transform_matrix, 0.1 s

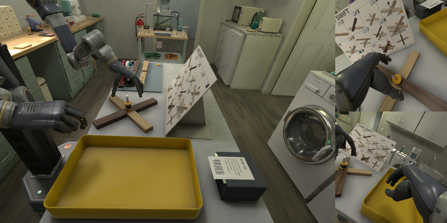R 386 -355 953, 39 34 -86, 88 13 45, 12, tips 15 33 124, 24 60 126, 6 60 125, -10 40 66, -21 39 60. L 477 -88 906, 2 -21 -98, -100 -9 0, 96, tips 16 12 123, 23 -104 124, 6 -102 125, -10 -40 66, -21 -39 60. Base. Camera 615 -716 1276, 6 81 -58, 100 -2 6
right matrix: -0.264 0.884 0.387 0.386 0.931 0.129 0.340 -0.355 0.251 0.450 -0.857 0.953; gripper: 0.012; thumb: 0.015 0.033 0.124; index: 0.024 0.060 0.126; middle: 0.006 0.060 0.125; ring: -0.010 0.040 0.066; little: -0.021 0.039 0.060
left matrix: 0.088 -0.996 0.017 0.477 -0.974 -0.089 -0.207 -0.088 0.208 0.002 -0.978 0.906; gripper: 0.096; thumb: 0.016 0.012 0.123; index: 0.023 -0.104 0.124; middle: 0.006 -0.102 0.125; ring: -0.010 -0.040 0.066; little: -0.021 -0.039 0.060
base: 0.000 0.000 0.000

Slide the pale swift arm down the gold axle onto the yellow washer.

right index: 0.023 0.060 0.125; ring: -0.010 0.040 0.067
left index: 0.024 -0.106 0.125; middle: 0.006 -0.107 0.126
